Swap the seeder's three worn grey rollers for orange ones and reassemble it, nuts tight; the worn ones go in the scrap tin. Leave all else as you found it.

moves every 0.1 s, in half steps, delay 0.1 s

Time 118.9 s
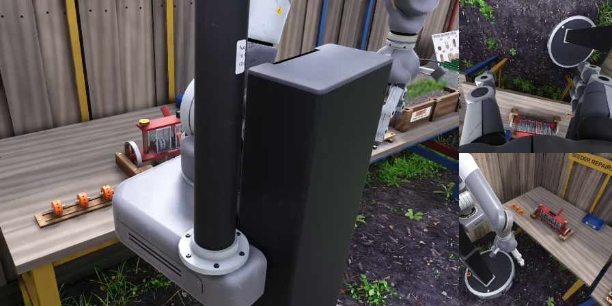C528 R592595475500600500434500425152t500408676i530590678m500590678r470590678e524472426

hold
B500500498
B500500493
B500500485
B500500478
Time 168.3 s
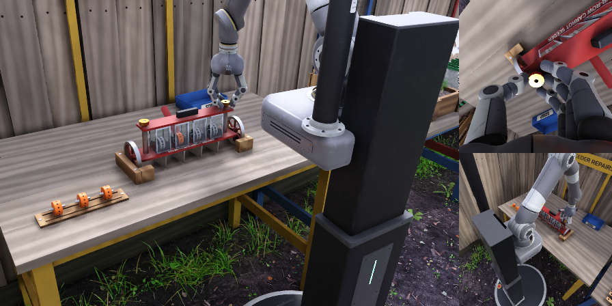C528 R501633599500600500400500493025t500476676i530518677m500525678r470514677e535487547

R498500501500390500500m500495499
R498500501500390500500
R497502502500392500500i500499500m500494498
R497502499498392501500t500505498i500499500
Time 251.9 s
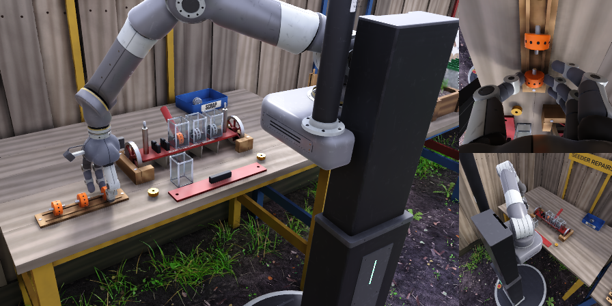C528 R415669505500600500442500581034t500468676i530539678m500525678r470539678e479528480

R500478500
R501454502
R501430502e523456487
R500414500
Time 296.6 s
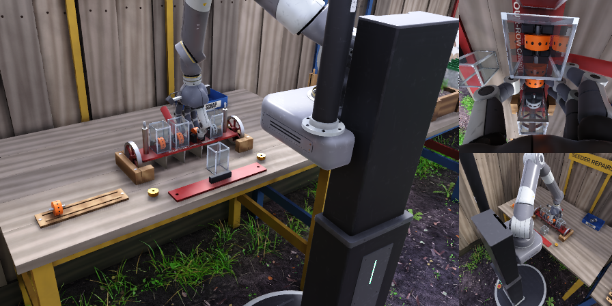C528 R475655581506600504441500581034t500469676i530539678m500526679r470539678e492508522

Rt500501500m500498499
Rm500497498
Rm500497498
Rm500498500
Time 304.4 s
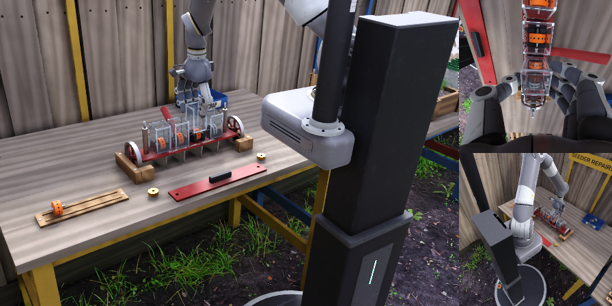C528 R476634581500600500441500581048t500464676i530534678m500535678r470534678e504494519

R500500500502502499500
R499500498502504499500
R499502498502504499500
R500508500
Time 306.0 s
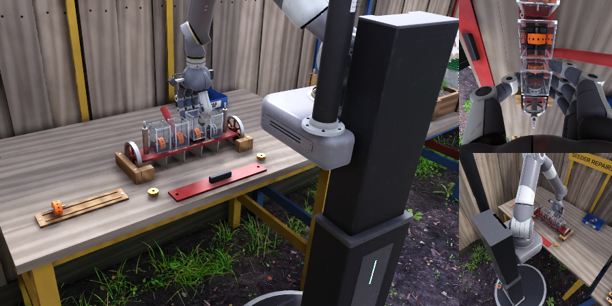C528 R476641581501600501443500582048t500464676i530534678m500535678r470534678e500498521

R500510500
R500510500e492508498
R500508500
hold
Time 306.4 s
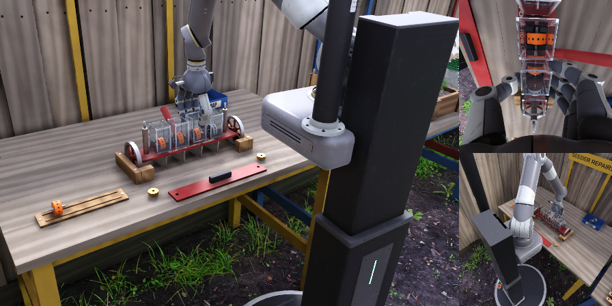C528 R476644581500600501443500582048t500464676i530534678m500535678r470534678e499499521

hold
Rt500510498i500494499m500494499r500495499
Rt500505499i500497499m500497499r500498499
Rt500499500i500501500m500501500r500501500
R500498500t500498500i500502500m500502500r500502500
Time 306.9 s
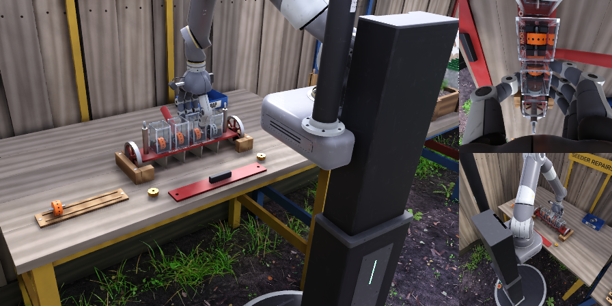C528 R476644581501600501443500582049t500464676i530535678m500535678r470534678e499500521

Rt500497500i500503500m500503500r500503500
Rt500497500i500504500m500504500r500504500
Rt500493500i500507500m500506500r500507500
Rm500505500r500506500
Rt500495500
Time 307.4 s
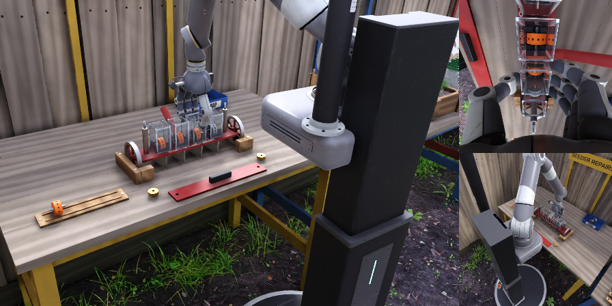C528 R476644581500600501443500582057t500459676i530539678m500540678r470539678e499499521

hold
hold
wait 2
R502484499
R502464499
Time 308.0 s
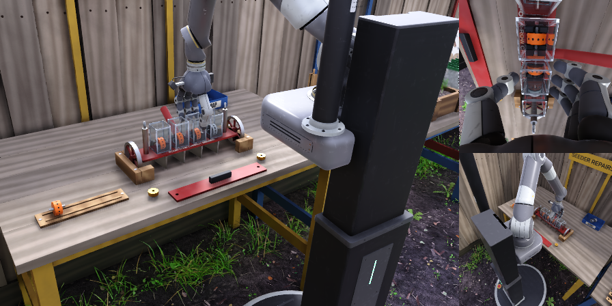C528 R476644581500600501443500582065t500455676i530543678m500543678r470543678e499499521

R503454501
R505456504
R513470511
R527486519
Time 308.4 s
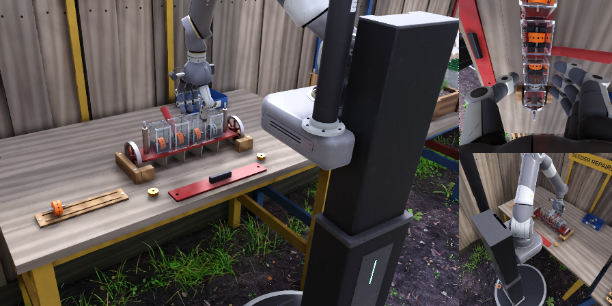C528 R476635581500600501443499582065t500455676i530543678m500543678r470543678e503494518

R542496529498498501500
R549500539
R548502540
R538502531
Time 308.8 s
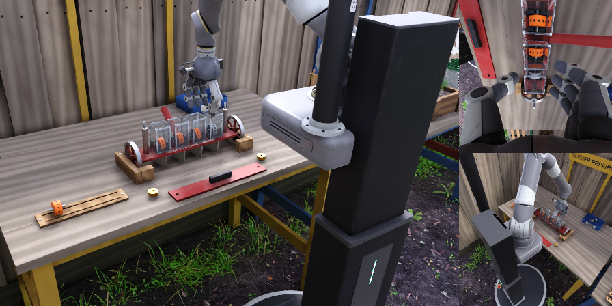C528 R484633588500600500442500582065t500455676i530543678m500543678r470543678e507492523

R523500517500498500500
hold
hold
hold
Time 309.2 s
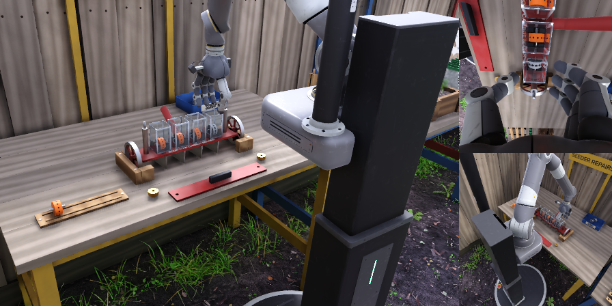C528 R490634592499600500441500581065t500455676i530543678m500543678r470543678e509492527

hold
hold
R500514500
R500528500e483520507
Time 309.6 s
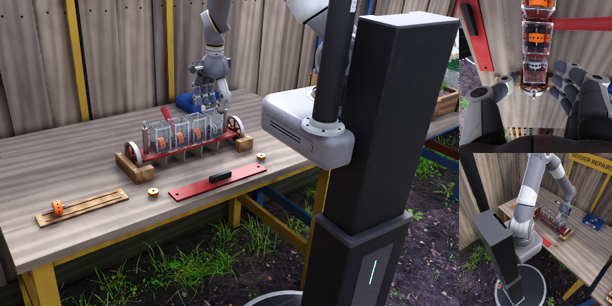C528 R490634592500600500442500581065t500455676i530543678m500543678r470543678e509492527

R500538500e481524511
R500538500
R500532500500500500500
R500522500
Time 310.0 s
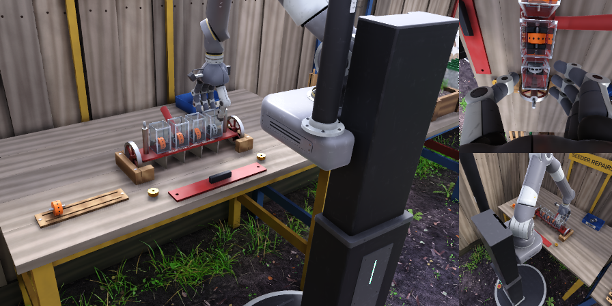C528 R490641592500600500442500581065t500455676i530543678m500543678r470543678e506497530

R500512500
hold
hold
Rt500504500i500496500m500496500r500496500
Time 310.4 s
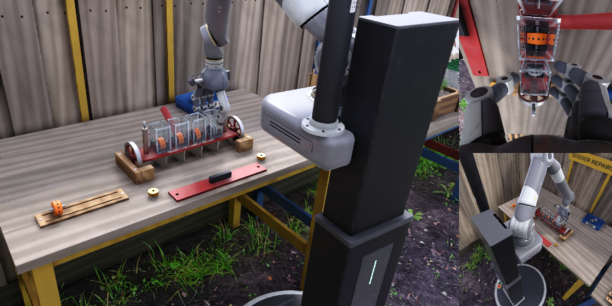C528 R490644592500600500442500581065t500455676i530543678m500543678r470543678e505498531

Rt500511500i500489500m500489500r500489500
Rt500503500i500498500m500498500r500499500
Rt500502500i500498500m500498500r500498500
Rt500505500i500495500m500495500r500496500
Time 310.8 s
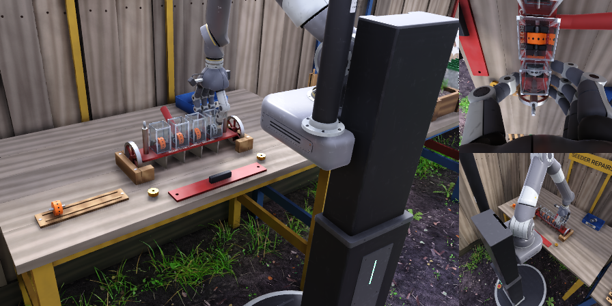C528 R490644592500600500442500581053t500461676i530537678m500537678r470536678e505498531

Rt500505500i500495500m500495500r500496500
Rt500501500i500495500m500495500r500495500
Rt500503499i500499499m500499499r500500501
Rt500508498i500497499m500496499r500498500
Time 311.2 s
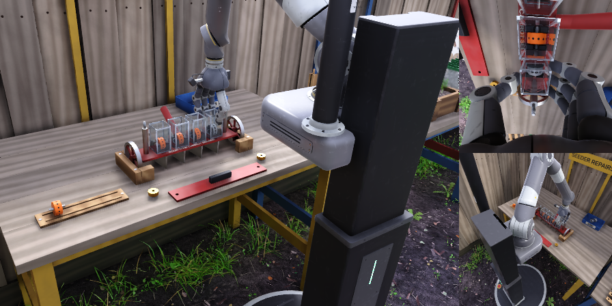C528 R490644592500600500442500581050t500461676i530534678m500534678r470534678e505498531

Rt500513497i500495499m500495499r500496499
R500498500m500494499
R500484500t500512498i500493499m500492499r500495499
R500468500
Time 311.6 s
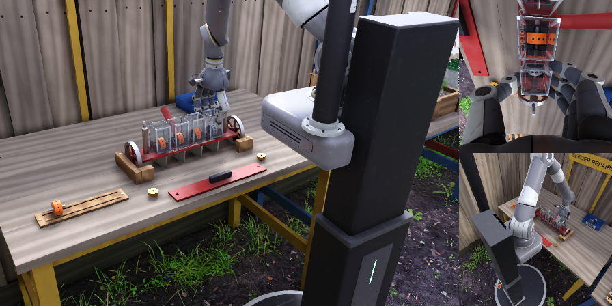C528 R490644592500600500442500581048t500464676i530534678m500535678r470533678e505498531

R500460500
R500460500t500512497
R500458500
R504456495
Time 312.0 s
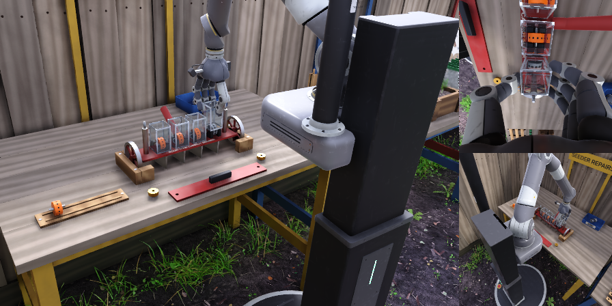C528 R490635592500600500442500581048t500464676i530534678m500534678r470533678e508494528

R512462484
R522474469
R537488452
R549498433
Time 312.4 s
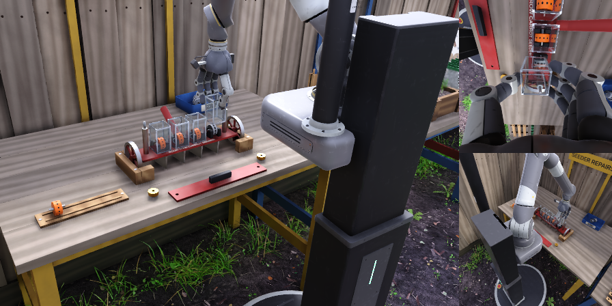C528 R493628587500600500442499581048t500464676i530534678m500535678r470533678e512488523

R557504422e533468465
R559508421
R548522431
R538538449
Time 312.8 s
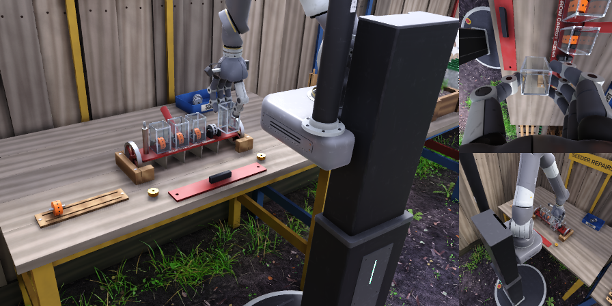C528 R505630570499600501441499581048t500464676i530534678m500534678r470533678e521480516

R523558468
R513574483
R507580492
R503576498
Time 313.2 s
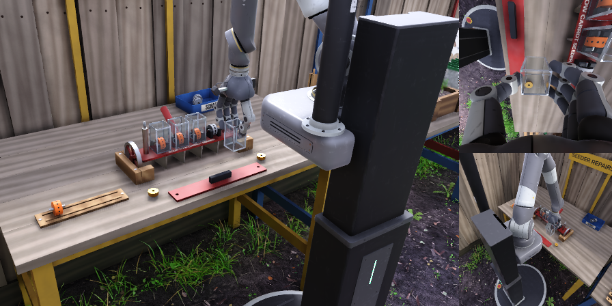C528 R510644564500600500442500581048t500464676i530534678m500534678r470533678e518483521

R500558500
R500542500
R500532500
R500526500
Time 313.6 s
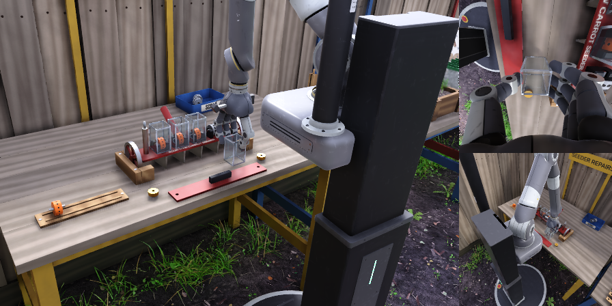C528 R510656564500600500442500581048t500464676i530534678m500534678r470533678e514492534

R500514500
hold
hold
hold
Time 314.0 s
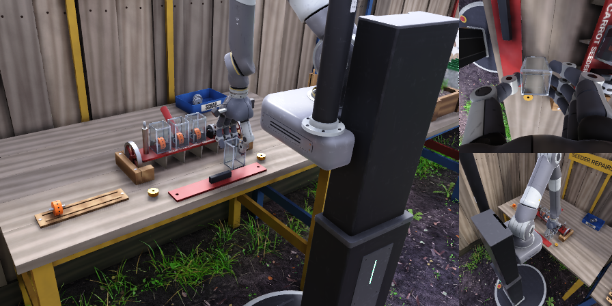C528 R510659564500600500442500581048t500464676i530534678m500534678r470533678e514494538

Rt500509498i500495499m500494498r500497499
R500500500t500503500i500498500m500498500r500499500
Rt500499500i500501500m500501500r500501500
Rt500498500i500502500m500502500r500502500
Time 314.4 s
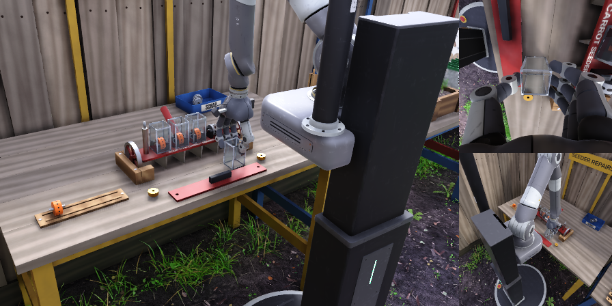C528 R510659564500600500442500581049t500463676i530534678m500535678r470534678e514494539

Rt500497500i500504500m500503500r500504500
Rt500496500i500504500m500504500r500504500
hold
Rt500498500r500503500
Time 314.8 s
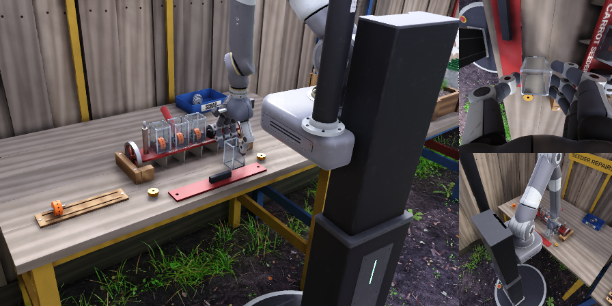C528 R510659564500600500442500581056t500460676i530538678m500538678r470537678e514494539

Rr500502500
hold
R500496500
R500476500
R500454500e499472445
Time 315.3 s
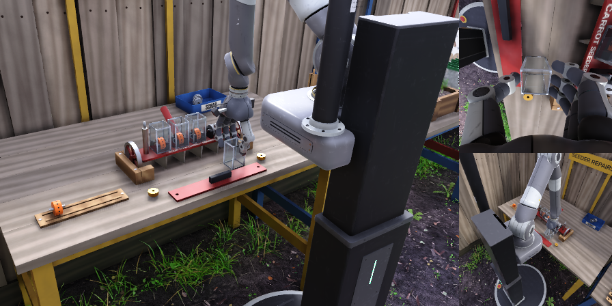C528 R510658564500600500442500581058t500459676i530539678m500540678r470539678e514494538

R500432500
R498418501
R493420511
R485432522
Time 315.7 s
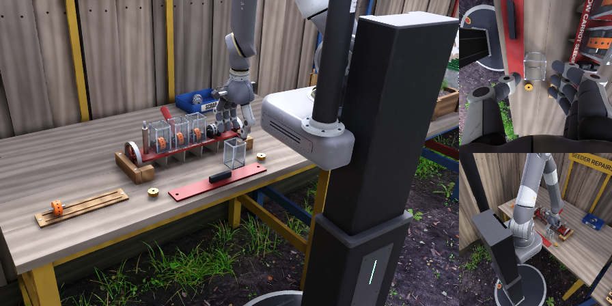C528 R509642564499600500441499581058t500459676i530539678m500540678r470539678e517485524

R473452541
R459470558
R447486573
R442498581
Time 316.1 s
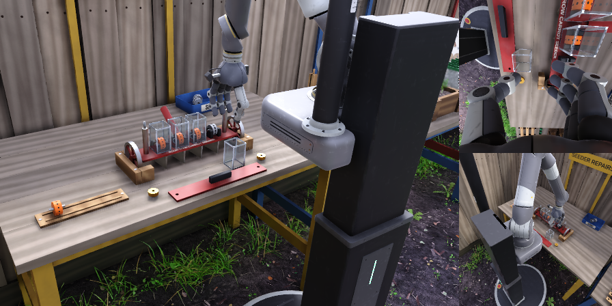C528 R502633574500600500442500581058t500459676i530539678m500540678r470539678e518482518

R447508573e456542532
R455514562e461542529
R467526544
R481542527
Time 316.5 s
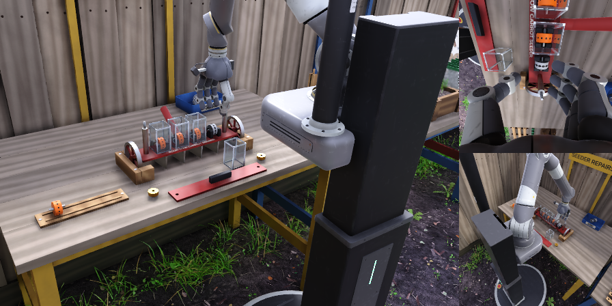C528 R492635589500600500442501581058t500459676i530539678m500540678r470539678e509491525

R492556514
R498564505
R500558500
R500548500
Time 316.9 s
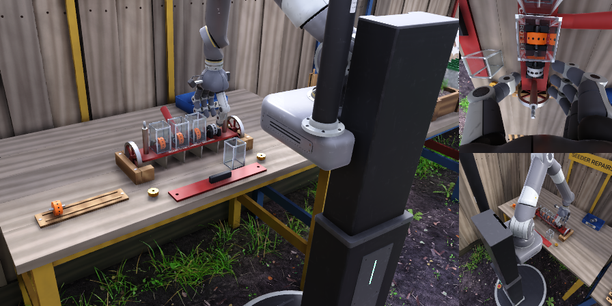C528 R490647592500600500442501581058t500459676i530539678m500540678r470539678e504500532

R500540500
R502534499
R499520498
hold
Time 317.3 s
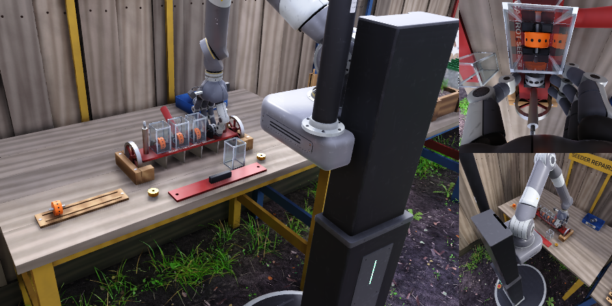C528 R490656592500600500442500581058t500459676i530539678m500540678r470539678e502505536

hold
hold
Rt500511500i500493500m500490500r500493500
Rm500491500
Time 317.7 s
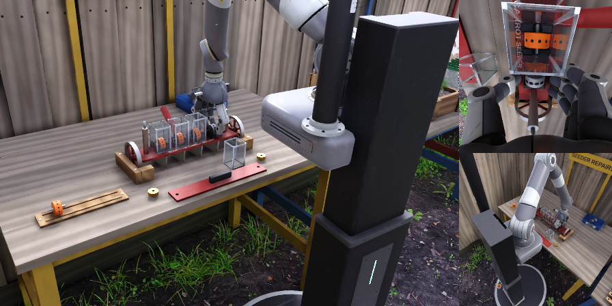C528 R490656592500600500442500581057t500459676i530539678m500539678r470539678e501505537

Ri500495500m500491500
Rm500491500
hold
Rt500502500
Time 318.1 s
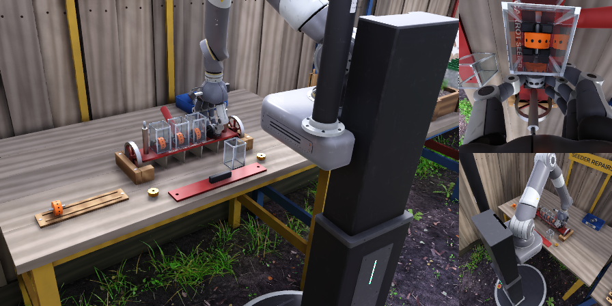C528 R490656592500600500442500581036t500468676i530533678m500528679r470533678e501505537

Rt500503499m500494499
Rt500504499m500492498
Rt500505499m500490497
Rt500506498
Rm500490497
Rt500507498m500490496
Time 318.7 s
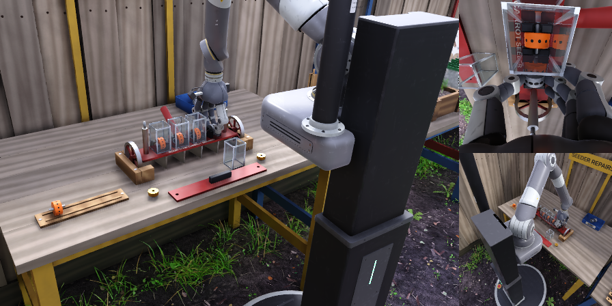C528 R490656592500600500442500581034t500469676i530533678m500526679r470533678e501505537

R502496499
R502478499
R501454502
R500432500e514462464
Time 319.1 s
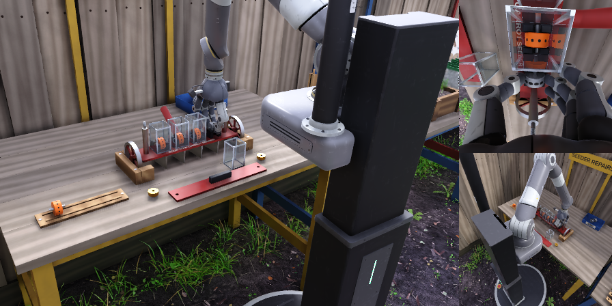C528 R490653592500600500442500581034t500469676i530533678m500526678r470533678e502504536

R500416500e519456457
R500408500
R501408502499502498500
R500424512498508501500
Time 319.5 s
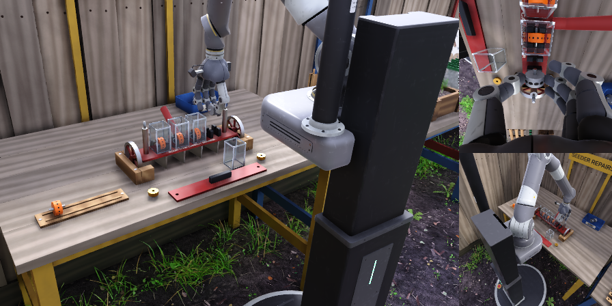C528 R490634592499600500442499581034t500469676i530533678m500526678r470533678e507494527

R498446524498514504500
R498468540497520506500
R497484552498526508500
R498496558499530510500
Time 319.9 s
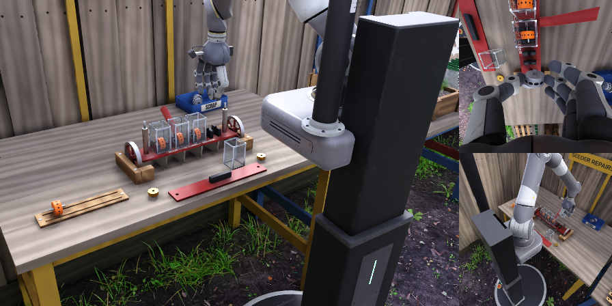C528 R489623598496600499452499588034t500469676i530533678m500526678r470533678e512489526

R499502563499534510500
R498504565500534512500e491526537
R497508568500534512500
R497512573502534512500
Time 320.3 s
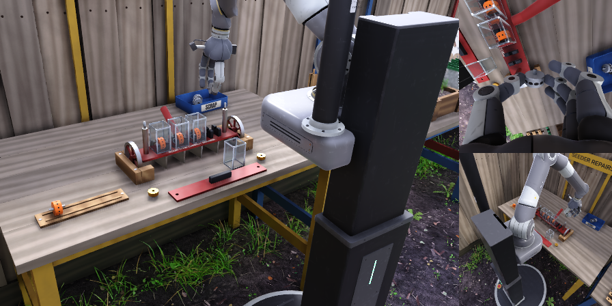C528 R489624612488599500476497597034t500469676i530533678m500526678r470533678e511494534

R497516575502534512500
R497522580504534511500
R497524584504536511500
R495528588504536511500
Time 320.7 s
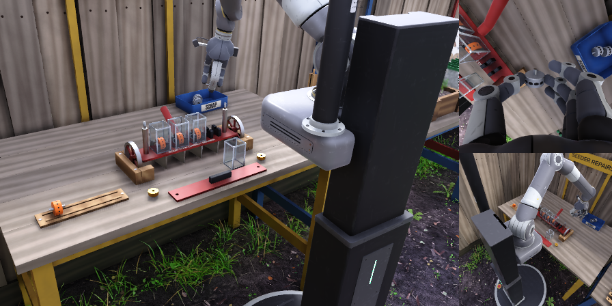C528 R488628630481598506502495600034t500469676i530533678m500526678r470533678e509502544

R494530591507534512500
R495532593509534511500
R495534597508534509500e490566543
R495536597509534508500
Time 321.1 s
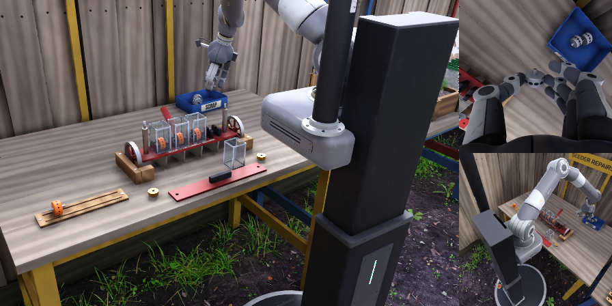C528 R487635650476596515529493595034t500469676i530533678m500526678r470533678e508514555

R493538598510534510500
R493536598510536510500
R495536597511536507500
R493536598513534507500
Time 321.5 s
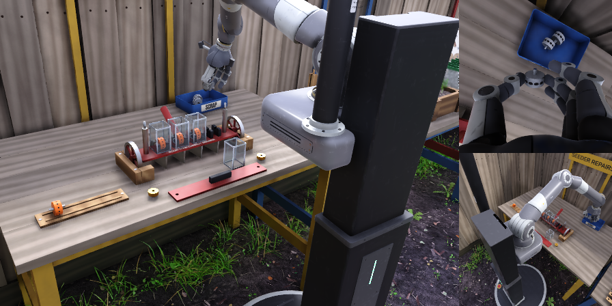C528 R486643671476593526553491584034t500469676i530533678m500526678r470533678e508531565

R492534596513534507500
R492532587511530507500
R492528576512526505500
R497520559511520503500
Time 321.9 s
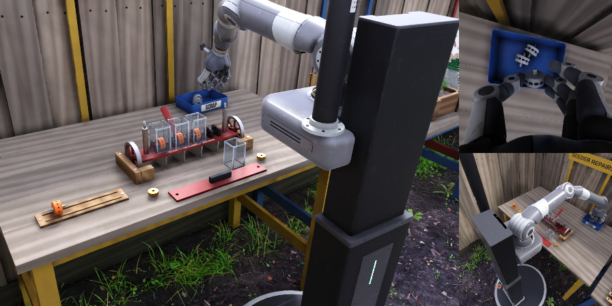C528 R485650691480590537572488568034t500469676i530533678m500526678r470533678e510550573

R495512540508514502500
R497504523505508502500
hold
hold
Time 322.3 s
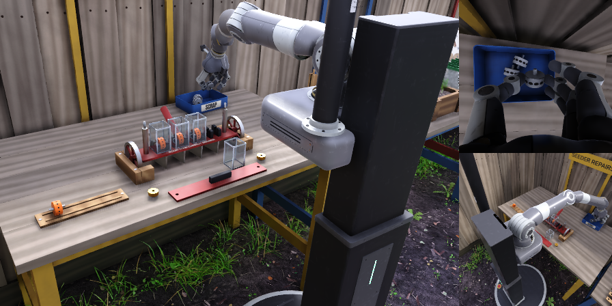C528 R484653699482589543578486561034t500469676i530533678m500526678r470533678e514562577

R500500500501500502500
R500500500
hold
hold
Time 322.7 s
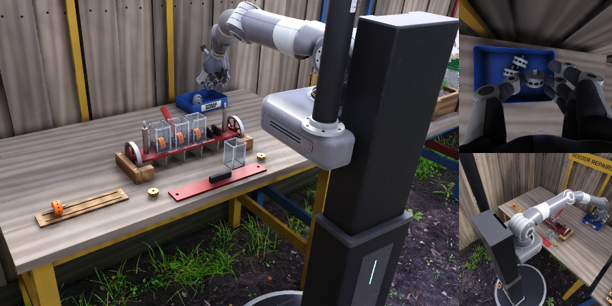C528 R484653699482588543578487561034t500469676i530533678m500526678r470533678e514561577

hold
hold
R501500497
hold
hold
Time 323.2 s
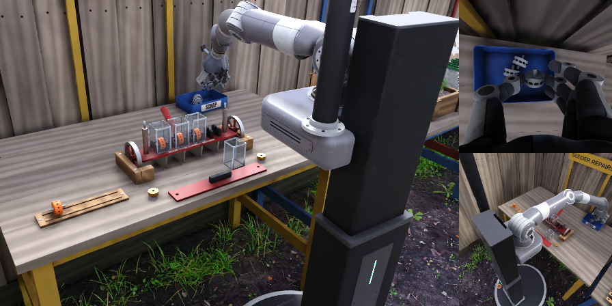C528 R484653699482588543578487561034t500469676i530533678m500526678r470533678e514561577

R500500500
hold
R502506496499500498500
R507518492495500498500
R508528491494500497500
R509536492494500497500
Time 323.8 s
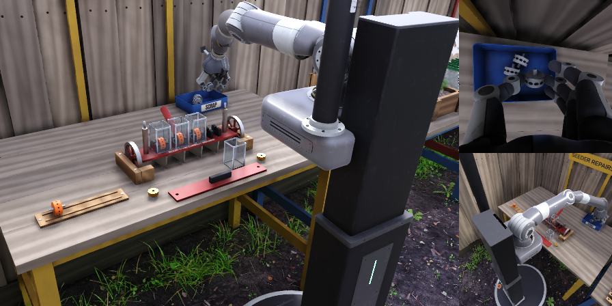C528 R484655698482589542578487561034t500469676i530533678m500526678r470533678e514562577

R504534495
R502528496
R499516498
hold
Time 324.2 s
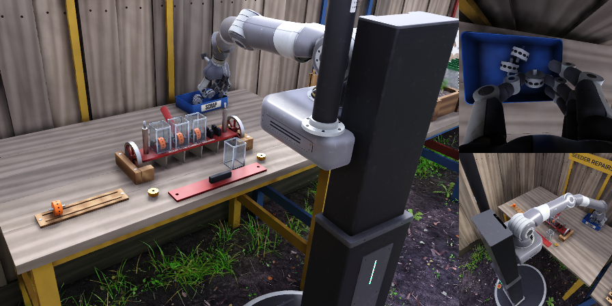C528 R486662697484591539578488561034t500469676i530533678m500526678r470533678e516567578

R500502500
hold
hold
Rt500501500m500499500
Rt500501500m500499500
